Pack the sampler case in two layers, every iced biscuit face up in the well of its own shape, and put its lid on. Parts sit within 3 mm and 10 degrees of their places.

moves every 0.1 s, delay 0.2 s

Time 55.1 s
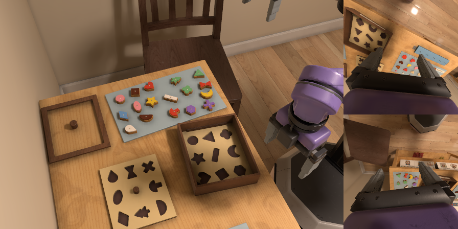C553 R564665475500600500556500417094e604645540 L562669351500600500556500417094e646609353

hold
B503500505
B509500518
R499500498 L500501498 B517501536
B525501551
B531502561
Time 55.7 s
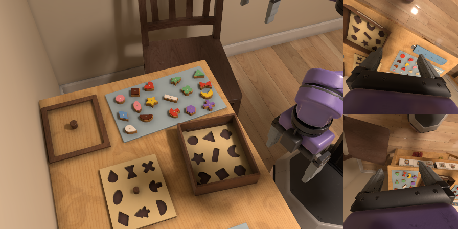C553 R561665470499600499558500419094e600645538 L563668346500600500558500419094e646609351

R499500497 B533502566
L501500499 B533502566
B530502559
B525501548
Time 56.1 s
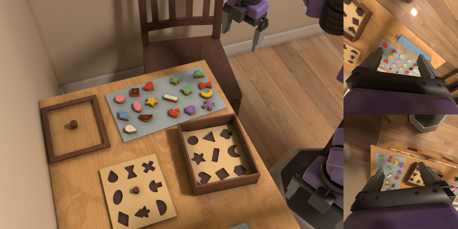C553 R545665438500600500572500431094e573645514 L571669316500600500572500431094e652609338

B517501533
L500498502 B508500516
R501499504 L499498504
hold
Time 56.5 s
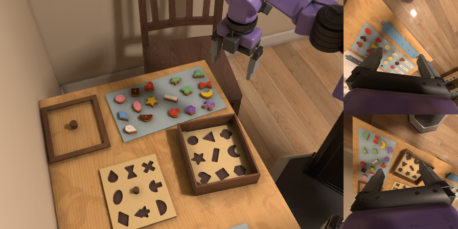C553 R538665414500600500581500441094e554645490 L579669297500600500581500441094e657609328

hold
R500501499
hold
hold
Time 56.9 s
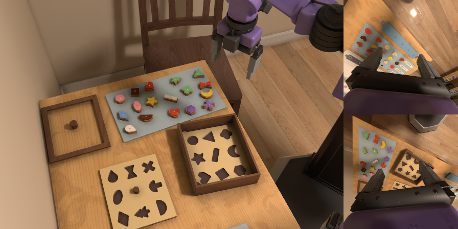C553 R538665415500600500581500441094e554645490 L579668298500600500581500441094e657609328

L501499501
hold
hold
hold
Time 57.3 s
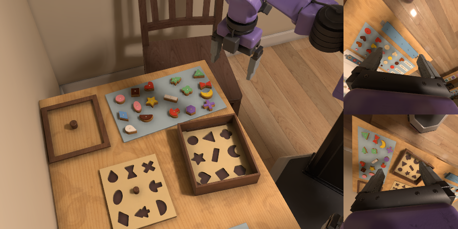C553 R538665415500600500581500441094e554645490 L579669298500600500581500441094e657609328

R498505505500499500460
R496512513500497500460
R493520522500496500460
R491527529500496500483
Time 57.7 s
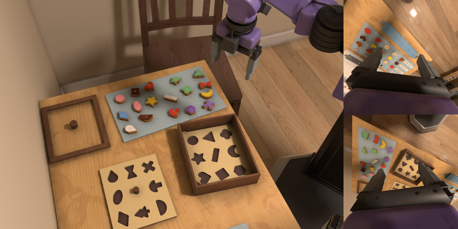C553 R538666416500600500581500442074e554645490 L579669297500600500581500441094e657609328

R489532534500496500500
R488535538500495500500
R488536539500495500500
R488536539500495500500
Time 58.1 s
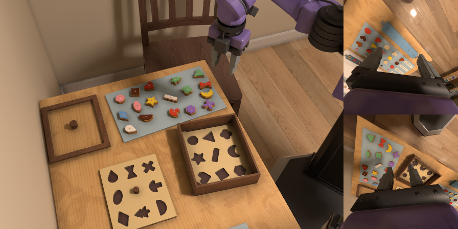C553 R534677427500600500584500446042e564649498 L579669298500600500581500441094e657609328

R488536539501495500500
R488537539501495501500e530533507
R488538539501496501500e530537504
R487539539500496501500e527538499
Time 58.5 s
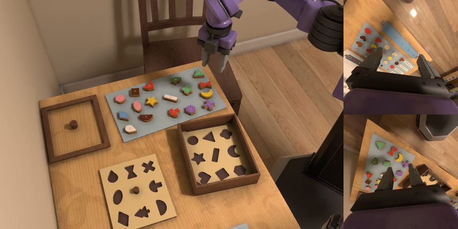C553 R529690441501600500588499452042e577659505 L579669298500600500581500441094e657609328

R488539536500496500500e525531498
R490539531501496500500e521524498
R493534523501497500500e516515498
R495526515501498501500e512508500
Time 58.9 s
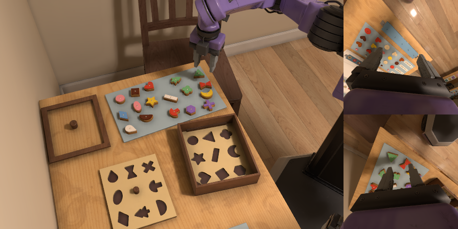C553 R525705455501600499590499457042e587672505 L579669298500600500581500441094e657609328

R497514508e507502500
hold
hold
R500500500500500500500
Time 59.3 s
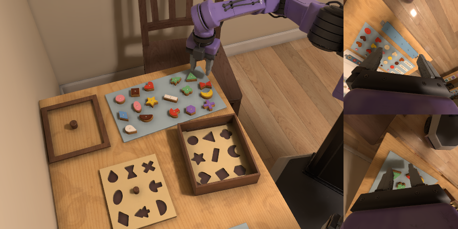C553 R523714460500600500591500459042e592677505 L579669298500600500581500441094e657609328

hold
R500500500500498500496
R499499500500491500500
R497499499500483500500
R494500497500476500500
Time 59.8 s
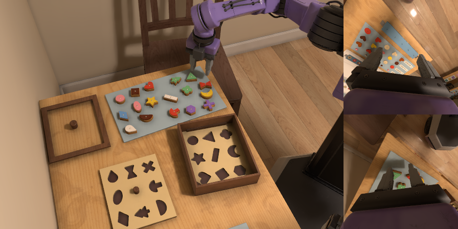C553 R523714460500600500592500461037e592677505 L579669298500600500581500441094e657609328

R492500496500471500500e491500499
R490500496500469500500
R490499495500468500500
R490499495500468500500
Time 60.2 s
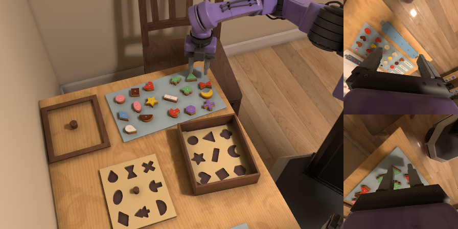C553 R521714459500600500600500492038e590678504 L579669298500600500581500441094e657609328

R490500495500468501500
R490500495500469501500e490500497
R491500496500471500500e491500497
R494500497500477500500
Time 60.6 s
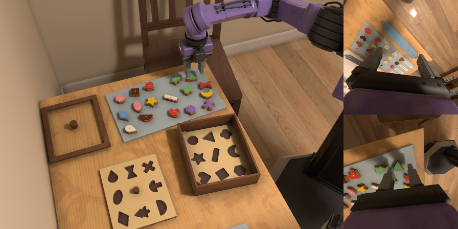C553 R517714458500600500594500533038e586679503 L579669298500600500581500441094e657609328

R496500498500483500500
hold
hold
hold
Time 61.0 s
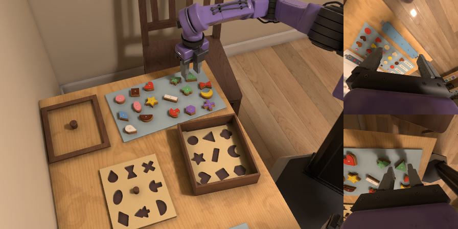C553 R515714457500600500581500558038e583679501 L579669298500600500581500441094e657609328

R500506499500499500500
R500512499500498500500
R500514499
R500510500500499501500e504504500
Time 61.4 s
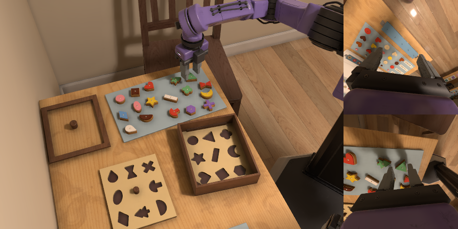C553 R514716456500600500580500560038e583680501 L579669298500600500581500441094e657609328

R501505500
R501502500
hold
R500500500500500500490
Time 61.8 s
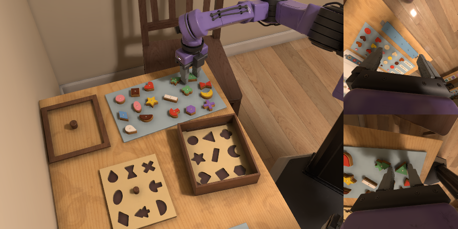C553 R515719456500600500579500561038e584681501 L579669298500600500581500441094e657609328

hold
hold
hold
R500499500
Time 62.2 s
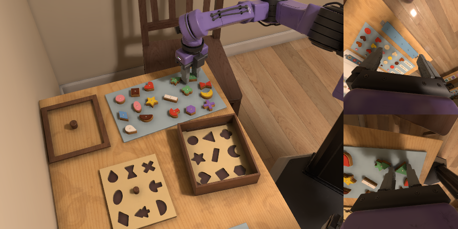C553 R515719456500600500579500561032e584682501 L579669298500600500581500441094e657609328

R500493500500500500495
R500485500
R501475500
R501469500
R500477500
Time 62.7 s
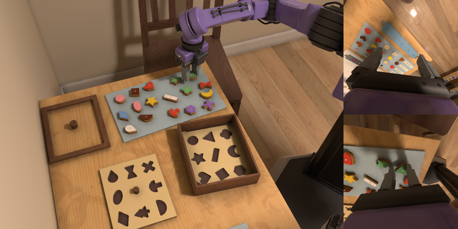C553 R514716456500600500579500561032e583680501 L579669298500600500581500441094e657609328

R500489500
hold
hold
hold
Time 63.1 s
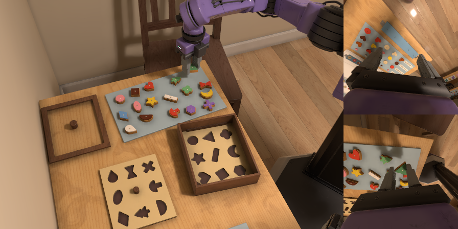C553 R515708456500600500579500561032e581674503 L579669298500600500581500441094e657609328

R502490491500502500500
R504480481500505500500
R506479466500508500500
R509486455500510499500e474481494
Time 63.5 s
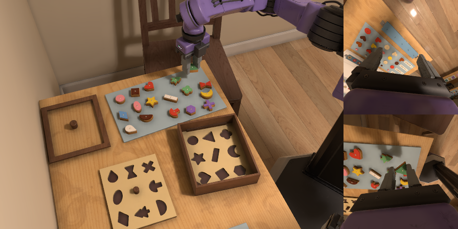C553 R515706455500600500580500559032e581674503 L579669298500600500581500441094e657609328

R510493447500511499500
R511497442499511500500
R511499440499511500500
R512500439499511500500
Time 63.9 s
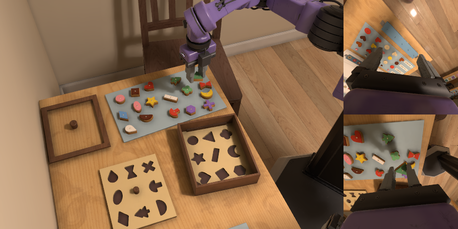C553 R518701438500600501587499549032e572666501 L579669298500600500581500441094e657609328

R512502439499511500500
R512504440499511500500
R511507445499511500500
R509509452499510500500
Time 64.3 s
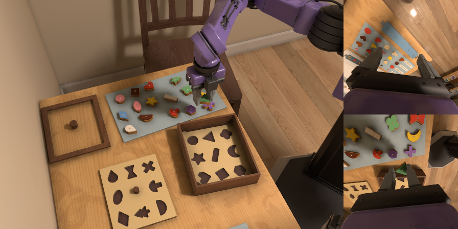C553 R522702415500600500593500536032e557659493 L579669298500600500581500441094e657609328

R506510465499508500500
R504508477499506501500
R502505489
hold
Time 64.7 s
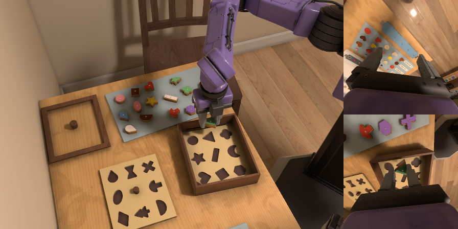C553 R526705399501600500597499524032e546654481 L579669297500600500581500441094e657609328

hold
hold
R499510500
R499519499
R500525499
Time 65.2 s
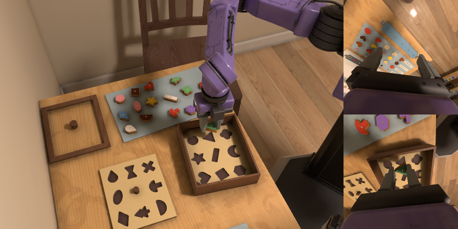C553 R526706397500600500598500522032e544653479 L579669298500600500581500441094e657609328

R500524500500500500500
R500519500
R500513500
R500508500
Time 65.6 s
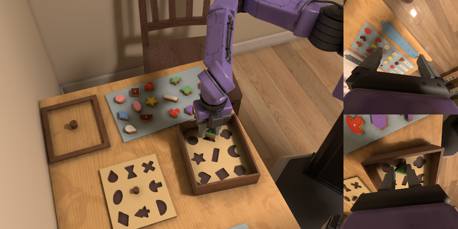C553 R526714397500600500598500522032e544653479 L579669298500600500581500441094e657609328

R500505500
R500503500
R501502500500500500510
hold
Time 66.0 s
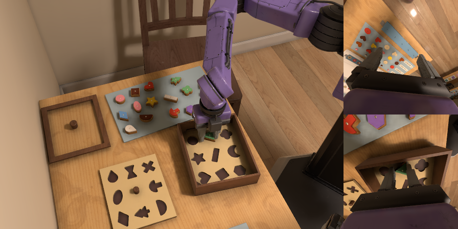C553 R526718397500600500598500522032e544654478 L579669298500600500581500441094e657609328

hold
R500500500
hold
R500500500500500500492
hold
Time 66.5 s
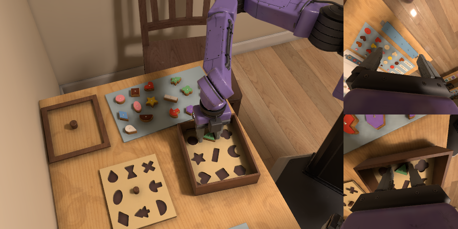C553 R526719397500600500598500522042e544654478 L579669298500600500581500441094e657609328

hold
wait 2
R500493500
R500485500
R500474500
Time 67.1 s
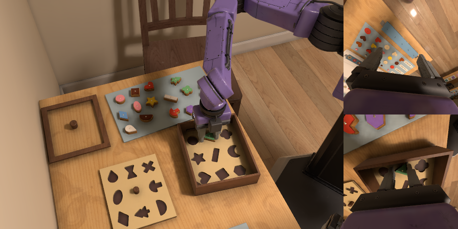C553 R526719397500600500598500522034e544654478 L579669298500600500581500441094e657609328

R500468501500499500490
R495470507500492500500
R489477514500484500500
R481485525500476500500
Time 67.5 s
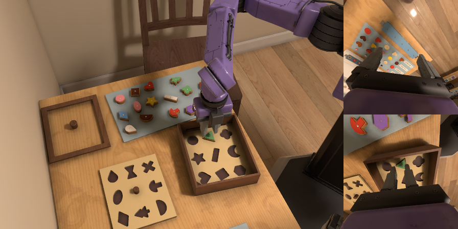C553 R526709397500600500597500523024e544653479 L579669298500600500581500441094e657609328

R475491534501472500500
R470496542501469500500
R468500546501468500500
R466505547500468500500
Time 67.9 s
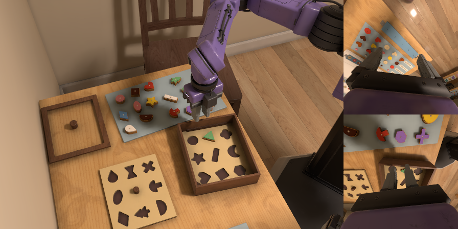C553 R518704407500600500586500552024e548655484 L579669298500600500581500441094e657609328

R466511547500469500500
R469517543500470500500
R473521538501471501500
R480522528501476501500
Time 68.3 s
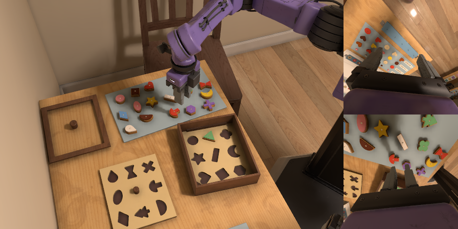C553 R506706424501600499558500582024e555660491 L579669298500600500581500441094e657609328

R487520518501483501500
R494512509500491501500
R498505503
hold
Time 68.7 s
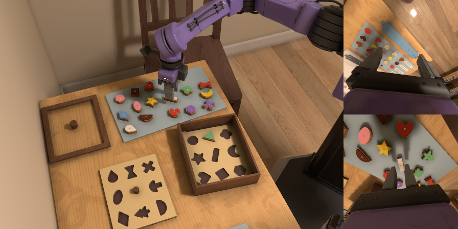C553 R499714434501600500532500595024e558663493 L579669298500600500581500441094e657609328

R500500499500500500500
hold
R500500500
R500501500
R500506500
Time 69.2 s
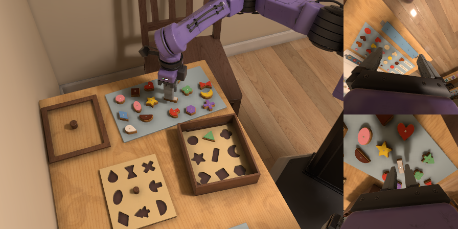C553 R498714434500600500531500595024e558664493 L579669298500600500581500441094e657609328

R500512500
R500513500
R500510500
R501505500
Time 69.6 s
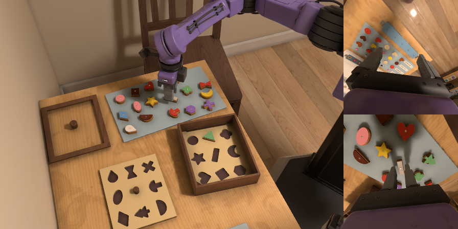C553 R498716434500600500531500595024e558664493 L579669298500600500581500441094e657609328

R501502500
hold
R500500500500500500486
hold
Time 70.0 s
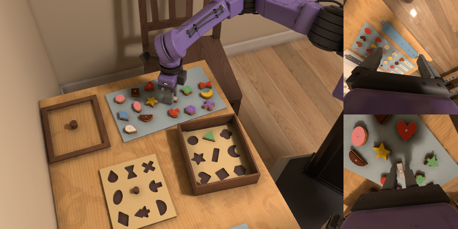C553 R498719434500600500531500595024e559664493 L579669298500600500581500441094e657609328

hold
hold
R500499500
R500493500500500500495
R500484500
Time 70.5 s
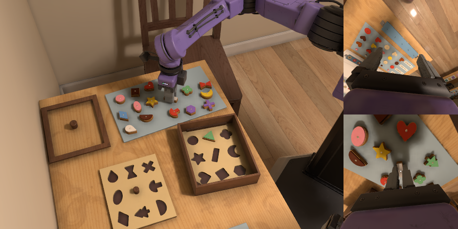C553 R498719434500600500531500595014e559664493 L579669298500600500581500441094e657609328

R501474500
R501470500
R501478500
R500489499
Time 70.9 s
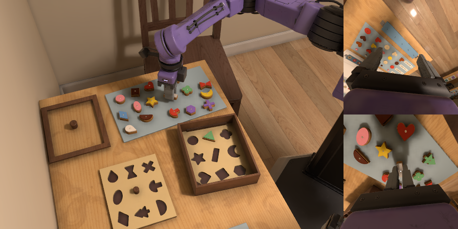C553 R498714434500600500531500595014e559664493 L579669298500600500581500441094e657609328

hold
hold
hold
R504490494500508500500
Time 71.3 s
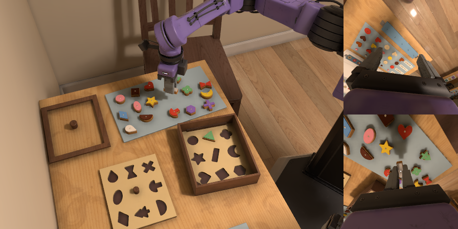C553 R498708434500600500531500595014e558663493 L579669298500600500581500441094e657609328

R509480486500517500500
R516479475500525500500
R521486467501529500500
R524493460501531500500
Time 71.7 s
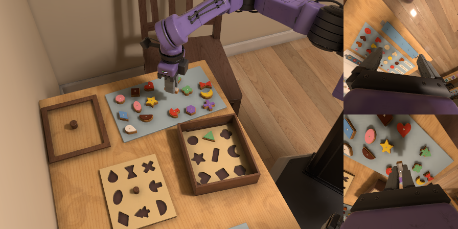C553 R500705432500600499540500592014e557662492 L579669298500600500581500441094e657609328

R526497457500532499500
R527499456499532500500
R528500455499532500500
R528500455500532500500
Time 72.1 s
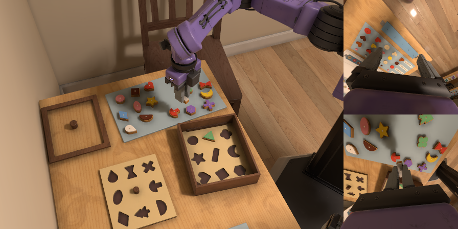C553 R508701418500600501572500570014e552657489 L579669298500600500581500441094e657609328

R528500455500532499500
R527502455499533500500
R527504456499532500500
R525507460499531500500
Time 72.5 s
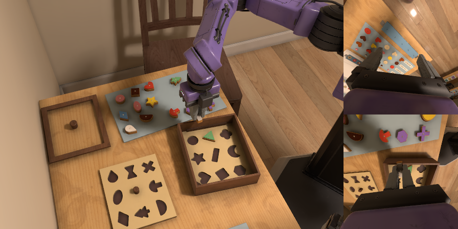C553 R518702402500600501594500535014e545653480 L579669298500600500581500441094e657609328

R522509465499529500500
R516510474499524500500
R510509483499517500500
R505505492500509499500
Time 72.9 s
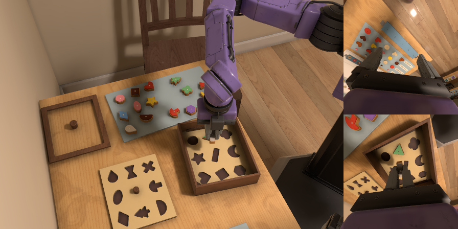C553 R528704386500600500600500495014e539650469 L579669298500600500581500441094e657609328

R502502497500504500500
R500500500500501500500
hold
hold
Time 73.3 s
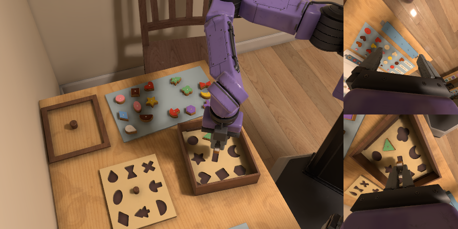C553 R531706382500600500598500479014e537649465 L579669298500600500581500441094e657609328

R500509500
R500518500
R500525500
R500524500
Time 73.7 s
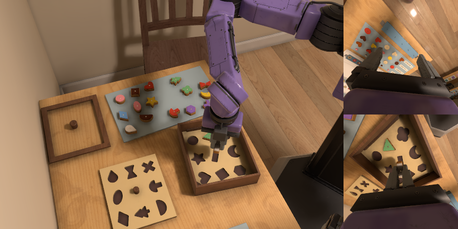C553 R530707382500600500598500479014e537649465 L579669298500600500581500441094e657609328

R500519500
R501513500
R500508500
R500505500
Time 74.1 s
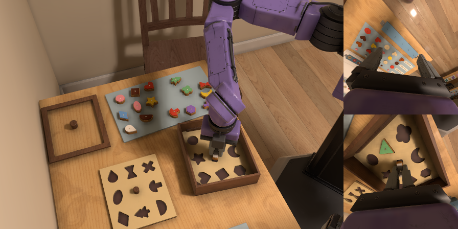C553 R530716382500600500598500479014e537650465 L579669298500600500581500441094e657609328

R500504500
R500502500500500500510
R501501500
hold
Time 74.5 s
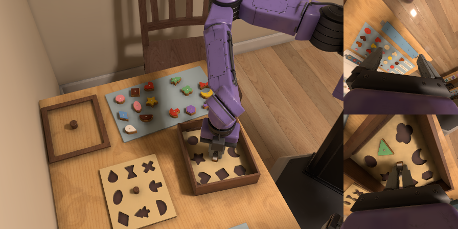C553 R530718382500600500598500479014e536650465 L579669298500600500581500441094e657609328

hold
R500500500
R500500500500500500492
hold
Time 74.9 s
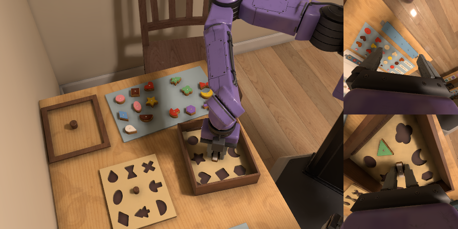C553 R531719382500600500598500479024e536650464 L579669298500600500581500441094e657609328

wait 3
R500493500
R500485500
R500474500
R499468501
